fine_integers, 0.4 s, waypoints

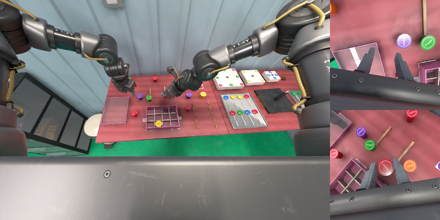R 523 0 104, 36 49 -79, 81 -58 1, 36. L 538 210 78, 14 1 -99, -39 -92 -6, 45. Base. Head 0 60. Camera 117 1 598, 50 0 -86, 0 -100 0
52291,-29,10425,-24270,-12483,-8299,3593,53778,21049,7817,-30369,6157,-2085,4515,0,0,0,-9,10414

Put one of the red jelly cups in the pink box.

42064,-630,9324,-23000,-14087,-7805,3471,62304,29333,7104,-29625,9760,-614,4515,5,0,4,-11,10412
